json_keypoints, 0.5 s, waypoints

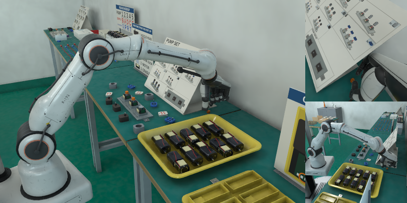R 781 -149 24, 0 0 -100, 97 26 0, 10, tips 24 44 155, 25 90 156, 9 61 105, -14 57 94, -30 55 84. Base. Camera -145 -846 585, 59 69 -42, 76 -65 -2
{"arm": {"points": [781.5, -149.3, 144.0, 766.6, -153.3, 24.0, 795.6, -145.5, 23.9], "thumb": [24.1, 44.3, 155.0], "index": [24.6, 89.9, 156.4], "middle": [9.1, 61.4, 104.7], "ring": [-14.1, 57.4, 93.9], "little": [-30.3, 55.4, 84.5]}, "base": [0.0, 0.0, 0.000]}

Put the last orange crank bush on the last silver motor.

{"arm": {"points": [779.7, -148.1, 116.0, 764.8, -152.1, -4.0, 794.5, -144.1, -4.0], "thumb": [24.1, 44.0, 155.0], "index": [24.4, 90.2, 157.1], "middle": [9.1, 61.7, 104.9], "ring": [-14.2, 57.4, 93.4], "little": [-30.0, 55.6, 84.5]}, "base": [0.0, -0.2, 0.000]}
